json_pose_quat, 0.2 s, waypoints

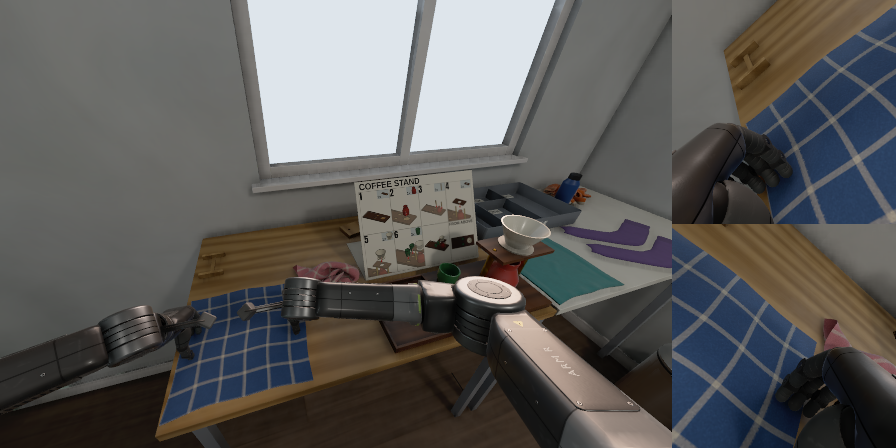R 535 29 795, 0 0 -100, 99 12 0, 46, tips 15 16 124, 21 77 125, 4 77 125, -12 78 122, -28 80 109. L 506 265 795, 0 0 -100, -99 -12 0, 46, tips 15 -16 124, 21 -77 125, 4 -77 125, -12 -78 122, -27 -80 109. Base. Camera 125 -11 1353, 82 -13 -55, -14 -99 1
{"right": {"position": [0.535, 0.029, 0.795], "rotation": [0.000, 0.662, 0.749, 0.000], "gripper": 0.046, "thumb": [0.015, 0.016, 0.124], "index": [0.021, 0.077, 0.125], "middle": [0.004, 0.077, 0.125], "ring": [-0.012, 0.078, 0.122], "little": [-0.028, 0.080, 0.109]}, "left": {"position": [0.506, 0.265, 0.795], "rotation": [0.001, -0.749, 0.663, -0.002], "gripper": 0.046, "thumb": [0.015, -0.016, 0.124], "index": [0.021, -0.077, 0.125], "middle": [0.004, -0.077, 0.125], "ring": [-0.012, -0.078, 0.122], "little": [-0.027, -0.080, 0.109]}, "base": [0.000, 0.000, 0.000]}

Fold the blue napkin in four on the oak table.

{"right": {"position": [0.535, 0.029, 0.791], "rotation": [-0.002, 0.667, 0.745, 0.000]}, "left": {"position": [0.505, 0.265, 0.792], "rotation": [0.002, -0.746, 0.666, 0.000]}}
